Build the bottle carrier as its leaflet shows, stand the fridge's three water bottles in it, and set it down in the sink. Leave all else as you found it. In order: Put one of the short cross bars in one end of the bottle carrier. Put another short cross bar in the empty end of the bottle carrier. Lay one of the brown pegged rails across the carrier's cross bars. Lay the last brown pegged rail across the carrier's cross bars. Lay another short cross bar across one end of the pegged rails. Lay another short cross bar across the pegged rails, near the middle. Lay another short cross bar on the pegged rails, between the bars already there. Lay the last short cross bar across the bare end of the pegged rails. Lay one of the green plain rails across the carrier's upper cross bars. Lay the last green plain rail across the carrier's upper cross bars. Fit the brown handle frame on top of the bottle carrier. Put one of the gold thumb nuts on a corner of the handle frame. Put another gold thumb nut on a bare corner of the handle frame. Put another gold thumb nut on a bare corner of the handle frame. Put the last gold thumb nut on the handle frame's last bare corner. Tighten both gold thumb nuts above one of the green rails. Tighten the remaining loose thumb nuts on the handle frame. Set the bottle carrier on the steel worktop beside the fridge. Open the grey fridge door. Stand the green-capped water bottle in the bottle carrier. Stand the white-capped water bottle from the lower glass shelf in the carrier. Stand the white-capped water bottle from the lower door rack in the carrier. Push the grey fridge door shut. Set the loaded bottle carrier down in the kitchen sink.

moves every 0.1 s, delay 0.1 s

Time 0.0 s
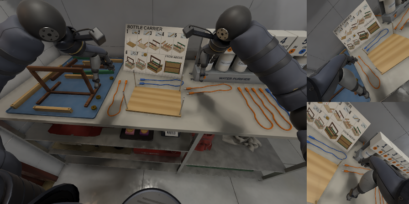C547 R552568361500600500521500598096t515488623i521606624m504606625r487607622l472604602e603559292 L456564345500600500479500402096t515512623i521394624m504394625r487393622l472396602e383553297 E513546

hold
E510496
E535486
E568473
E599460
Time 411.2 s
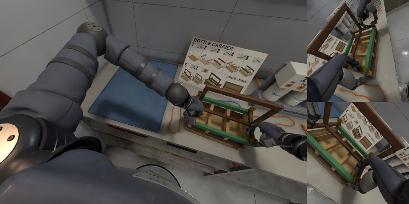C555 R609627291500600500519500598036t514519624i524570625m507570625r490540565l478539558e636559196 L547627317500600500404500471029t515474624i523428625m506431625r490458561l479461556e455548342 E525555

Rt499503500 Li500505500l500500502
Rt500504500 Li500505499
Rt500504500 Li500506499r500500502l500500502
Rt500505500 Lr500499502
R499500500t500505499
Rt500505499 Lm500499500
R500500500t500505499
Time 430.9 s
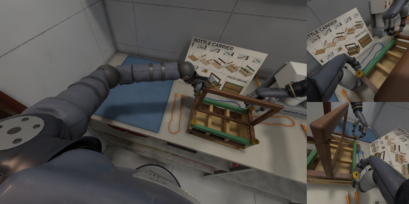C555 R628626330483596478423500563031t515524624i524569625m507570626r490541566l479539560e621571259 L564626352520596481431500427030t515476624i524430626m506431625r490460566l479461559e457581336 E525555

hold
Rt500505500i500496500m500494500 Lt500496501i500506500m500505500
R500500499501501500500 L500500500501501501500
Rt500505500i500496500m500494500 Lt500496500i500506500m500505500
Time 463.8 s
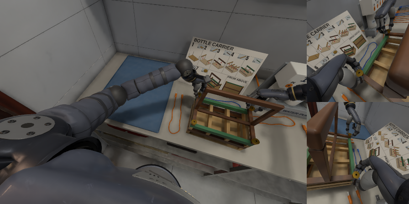C555 R628627330479596483438500579018t514530624i524563626m507563625r490540564l479539558e621582253 L565627352515596477417499444019t516470624i524435625m506436625r490460564l479461558e462599325 E525555

R501500496501548500500t503511497r500500497l501501497 L502500501500547500500t499493498r500500497l501499497
R500500496501548500500m500495498r500500497 L503500501500547499500t499491498i499504499m500505499
R499500497501543501500i498491497r500500497l500500498e502512461 L503500501500542499500t499490497r500500497l500500498
R499500498501537501500i498490497r500501497l500500498e492521477 L502500500500536500500r500499497l500500498
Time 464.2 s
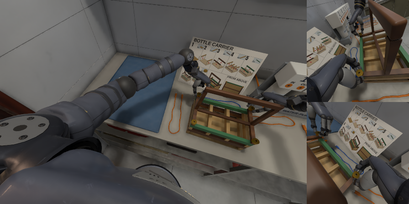C555 R628627329473596500501500600017t514531624i524563626m506562625r490540560l479540555e627590230 L565627352498596472400500507019t516470624i524436625m506437625r490460561l479460554e473590329 E525555

R499500499501533500500e485528488 L501500500500531500500
R499500499500522500500r500501498l500501498 L501500500500521500500t499492498m500504499r500499497l500499498
R500499499500510500500e493509499 L500500500501509500500t498494498i500503499m500503499
Rt503510498i499492498m500497499r499501499 L499500500501502500500t499493498r500499498l500499499
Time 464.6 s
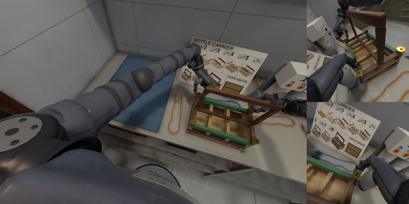C555 R628627329475596511539500592017t514530624i524563626m506561625r490541557l479540552e622598223 L565627352488596474410500543019t516470624i523436625m506437625r490459557l479460552e490578328 E525555

Rt503508498i499493498m500498500l500501499 Li500502499l500499499
Rr500501499 Lt499494498r499499500
Rm500498499r500501499
R499500500
R499500499
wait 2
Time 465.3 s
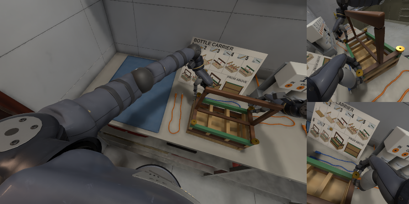C555 R628627329475596511540499592018t514530624i524563626m506562625r490542556l478542551e622599223 L565627352488596475410500543019t515470624i524435625m506436625r489458557l478459551e491578328 E525555

R500500500500498500500t503507498i498493498 L499500499500499500500t499495499m500503499
R500500500500496500500t501503500i499497500m500499500 L499500498500496500500t499498500i500501500m500501500
R500500501500491500500t500499500i500501500m500501500 L499500499500491500500t500501500i500499500m500499500
R500500501500484500500t500498500i500502500m500502500 L498500500500485500500t501501500i500498500m500498500
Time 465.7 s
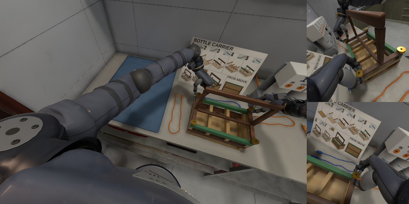C555 R628627329475596510536499593019t515529624i524564627m506562625r490542556l478542551e622599223 L565627352489596475408500539020t515471624i524435625m506436625r489458557l478459551e489579328 E525555

R499500502499472500500t500497500i500503500m500504500e512480511 L498500500500473500500t501503500i500496500m500497500
R500500502499462500500t500496500i500504500m500505500e513473521 L498500500500462500500
R501499502500455500500t500495500i500506499m500506500r500500503l500499501 L497500500500456500500i500499500m500498500
R499499503500452500500t500498500i500504499m500504500r500499504l501498505 L497499499499454499500t500502500m500497500r500500502l500500503
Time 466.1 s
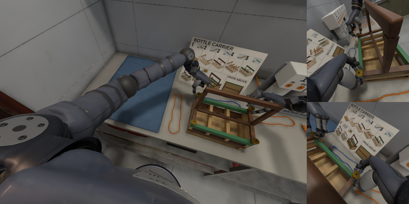C555 R628627329473596497493501600027t515525624i524568627m506567625r490542556l478542551e625592229 L565627352500596473400499497026t515473624i524431625m506433626r489458557l478459551e474589330 E525555

R498499503500453500500i500501499r500497504l500499504 L498499498499455499500i500499500r500502507l500501503e472522492
R499500502500457500500r500499505l500499503 L499499497500459499500l501502506
R500500501500462500500l500500502 L500499498500463500500r500500502l500501503
R500499500501476500500r500500504 L500499499500476500500r500500502l500500503
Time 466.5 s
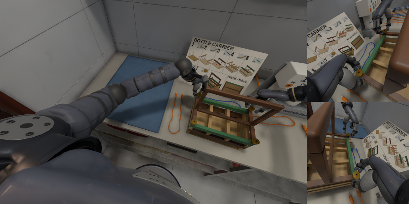C555 R628627330480596481433500574031t515524624i524570625m506570625r490540562l478540556e621584250 L564627352517596478421500439029t515475624i524431625m506430626r490460563l478461556e462598327 E525555

R500499500500490500500r500500502l501500502 L500500500500490500500
Rr500500502 Ll501500502
R501501499500500499500l500500502 Lr500500502
Rr500500501
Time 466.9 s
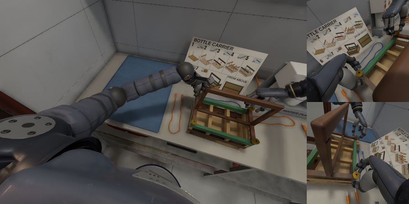C555 R628627330483596479422500563031t515524624i524570625m506570625r490540565l479540558e617578261 L564627352520596481431500428030t515475624i524431625m506430626r490459564l478460558e461600325 E525555

R500500500 Ll500500501
Rl501499501
hold
Rt500505500i499495500m500495500 Lt500496501i500504501m500505500
R499500501500501501500 L500499499500501500500
Rt500505500i500495500m500495500 Lt500495500i500505500m500506500
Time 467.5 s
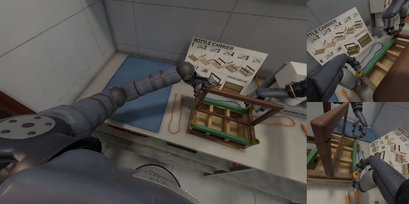C555 R628627330483596479423500563029t515525624i524569625m506569625r490540566l479539560e618578260 L564627352520596481431500428028t515474624i524431625m506431626r490459566l478460559e462600325 E525555

R499500500500501500500t500504500i500495500m500495500 L499500500500501500500t500494500i500507500m500506500
R500500500500501500500t500499500i500495500m500495500 L499500500t500499500i500506500m500501500
R500500500500502500500t500501500i500499500m500499500 L499500500499501500500t500497499i499502499m500502499
R500500500500505500500t501506499i500498499m500499499l500500499 L500500500499505500500t500492497i499503498m500504497r500500499l501500499
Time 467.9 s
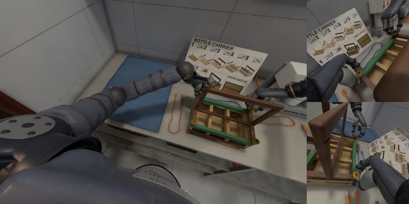C555 R628627330482596479424500565021t515528625i524563626m506563626r490540566l479539560e618578260 L564627352520596481430500429020t515471625i525437626m506436626r490459566l478460559e461600325 E525555

R501500499500513500500t501512497i499496498m500497498r500500497l500500498 L500500501500513500500t500488496i498505497m500507497r500500497l501500497
R501500498500524500500t501514496i499495498m500495498l501500497 L501500501500524500500t500488496i499506498
R501500497500537500500r500500497 L502500501500536500500t500488497r500500497l501500498
R501500497500545500500i499494498r500500497l501501497e516521441 L502499502500543500500r500500497l501499498
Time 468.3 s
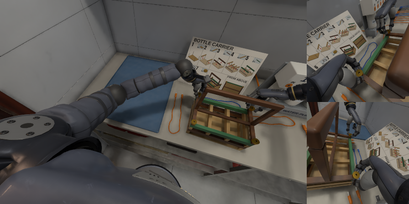C555 R628627330479596483437500578019t514529624i524563625m506563625r490540564l479539558e621583251 L564627352515596477418499443018t516470624i524436625m506436625r490459563l479460557e462597327 E525555

R501500497500548500500t502511497m500494498r500500497 L502499502500546499500l500500498
R499500497501546500500r500500497l500500498 L503499501500545499500r500500497l500500498
R498499498501540501500r500500497l500500498e497518468 L503499500500539499500
R498499499501535501500e486527484 L502500500501534499500r500499497l500499498
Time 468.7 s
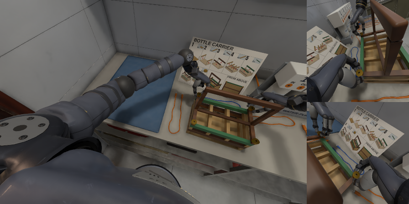C555 R628627329473596499499500600018t514530624i524563625m506563625r490540560l479540555e626590229 L565627352498596472400499504018t516470624i524436625m506437625r490460560l479460554e474588330 E525555

R499499499500530501500r500501498l500501498e481529494 L501500500501529500500
R499499500500519500500 L500499500500518500500
Rt504511498r499501498 Lm500504499r500499498l500499498
Lt499491498i499504499m500503499
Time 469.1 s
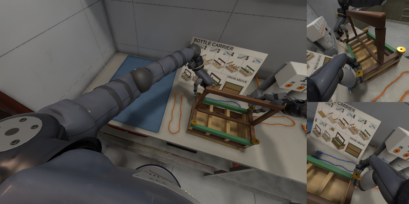C555 R627627329475596511539500592019t514530624i524563625m506563625r491541558l479540552e621600224 L565627352488596474410500543018t516470625i524436625m506437625r490459558l478459552e490578328 E525555

Rt503512497r500501499l500501499 Lr500499499
Rt502509498i499496500m500496499 Lt499494498i500503499m500502499
R499499501500498501500t501503500i500499500m500499500l500500501 L499500499500499500500t500498500i500501500m500501500l500500501
R499499501500496501500t500499500i500501500m500501500r500499500l500499501 L499500498500496500500t500501500i500499500m500499500r500500501
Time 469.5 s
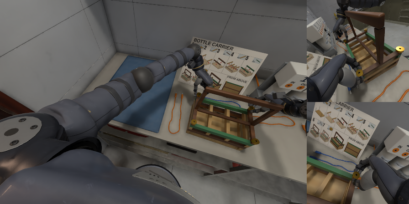C555 R628627329475596511540500592019t514529625i524563625m506563625r490542557l478541551e621600224 L565627352488596475410500543019t516470625i524436625m507436625r490458556l478458551e491577328 E525555

R499500501500491500500t500498500i500502500m500502500 L499500499500490500500t500502500i500498500m500498500
R500500501500483500500t500497500i500504500m500504500 L498500500500483500500t501503500i500496500m500496500
R501500501500471500500t500496500i500505500m500505500r500500501 L497500500500472500500t501504500i500495500m500495500r500501500
R501500502500460500500r500500504l501499502 L497500500500462500500t500503500i500497500r500502504l500500501
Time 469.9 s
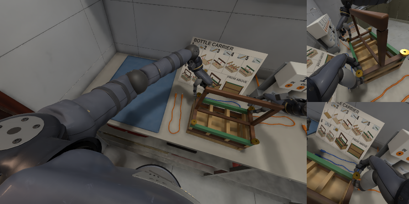C555 R627627329473596507527500596024t514526625i524565625m507565626r490541557l478540552e621599226 L565627352492596473405500530024t516473625i524434625m507434626r490458557l478458552e483583329 E525555

R500500503500454500500t501499500r500499504l501499505 L497500500500456500500r500501504l501503503
R499500503500452499500i500501500m500501500r500500506 L498500498500454500500l501501503e463526493
R499500502500454499500l500500503 L498499498500456499500r500500502l501502505e477526488
R499500501500459500500r499501503l500500502 L499499498499460499500t499500500r500500502
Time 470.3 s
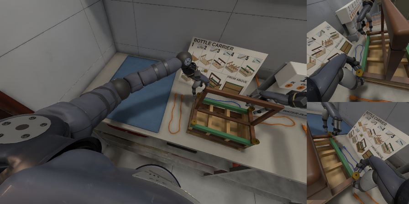C555 R628627330474596490465500594031t515524625i524569625m507569626r490540562l479539556e622592241 L564627352507596474404499471030t516476625i524431625m507430626r490459561l478460554e465594329 E525555

R499500501500464500500r500500502l500500502 L499499499500464500500r500500502l500501504
R500500500500476500500 L500500499500477500500r500500502l500500502
L501499500500491500500r500500502
R501501499r500500501 Lr500500502
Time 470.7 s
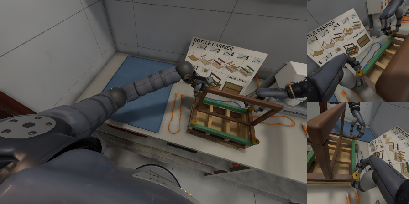C555 R627627330482596479424500565031t515524625i524569625m507569626r490540565l479539559e617580260 L564627352520596481429500429031t515476625i524431625m507430626r490459563l478461559e462601324 E525555

L501500499500500500500r500500502
L500500499
hold
Rt500507500i499495500m500494500 Lt500493500i500505500m500506500
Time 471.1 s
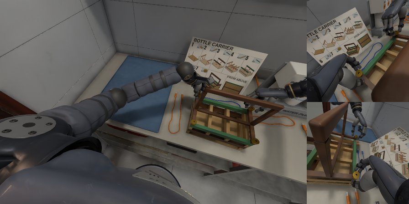C555 R627627330482596478423500564031t515524625i524569625m507569626r490540566l479539559e616579261 L564627352520596481431500428031t515476625i524431625m507430626r490460566l478461559e462601324 E525555

R500500500501501499500
Rt500507500i500495500m500494500 L500500500500501501500t500493500i500505500m500506500
Rt500501499i500495500m500494500 Lt500494500i500501500m500501500
R500500500500501500500i500499500m500494500 L499501500500501500500t500496499i499502500m500503499
